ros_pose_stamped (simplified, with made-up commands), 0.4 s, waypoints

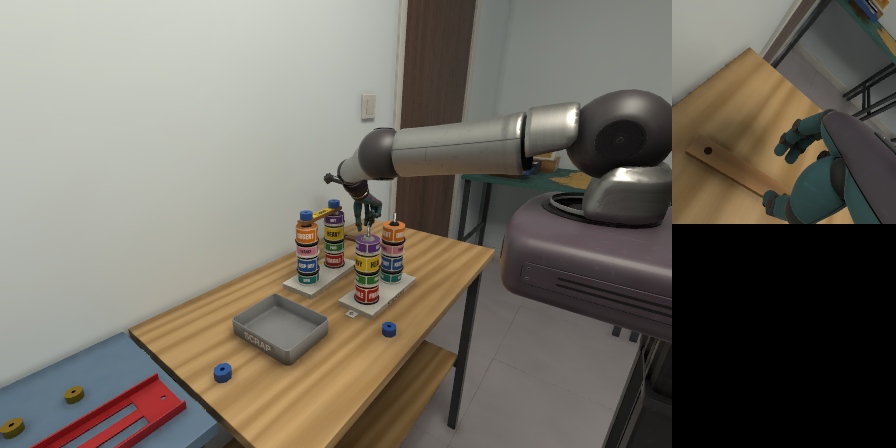R 676 -315 866, 0 0 -100, 6 -100 0, 37, tips 15 21 124, 24 73 125, 6 73 125, -10 40 66, -21 39 60. Base. Camera 61 599 1283, 59 -73 -35, -78 -63 0
pose: {position: {x: 0.6762, y: -0.3155, z: 0.8664}, orientation: {x: 1.000, y: 0.030, z: 0.000, w: 0.001}}
gripper: {position: 0.0375}
thumb: {thumb_x: 0.0151, thumb_y: 0.0208, thumb_z: 0.1241}
index: {index_x: 0.0236, index_y: 0.0734, index_z: 0.1251}
middle: {middle_x: 0.0064, middle_y: 0.0732, middle_z: 0.1253}
ring: {ring_x: -0.0098, ring_y: 0.0403, ring_z: 0.0661}
little: {little_x: -0.0215, little_y: 0.0390, little_z: 0.0597}
base: {forward: 0.0000, left: 0.0000, turn_left: 0.000}

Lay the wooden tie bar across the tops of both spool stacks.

pose: {position: {x: 0.6899, y: -0.3154, z: 0.8156}, orientation: {x: 1.000, y: 0.031, z: 0.001, w: 0.000}}
gripper: {position: 0.0377}
thumb: {thumb_x: 0.0148, thumb_y: 0.0206, thumb_z: 0.1244}
index: {index_x: 0.0236, index_y: 0.0731, index_z: 0.1252}
middle: {middle_x: 0.0064, middle_y: 0.0724, middle_z: 0.1256}
ring: {ring_x: -0.0098, ring_y: 0.0403, ring_z: 0.0663}
little: {little_x: -0.0212, little_y: 0.0390, little_z: 0.0600}
base: {forward: 0.0000, left: -0.0001, turn_left: 0.000}
